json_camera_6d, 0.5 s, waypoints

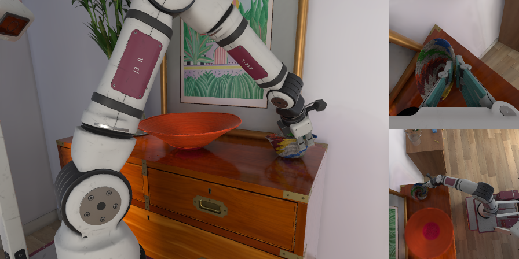R 335 38 791, 48 54 69, 23 68 -69, 5. Camera 306, -3 -97 -24
{"arm": {"position": [0.335, 0.038, 0.791], "rotation": [0.844, -0.496, -0.204, 0.234, 0.682, -0.693], "gripper": 0.005}}

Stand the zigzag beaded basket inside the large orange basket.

{"arm": {"position": [0.299, -0.057, 0.784], "rotation": [0.847, -0.520, -0.114, 0.320, 0.669, -0.670], "gripper": 0.000}}
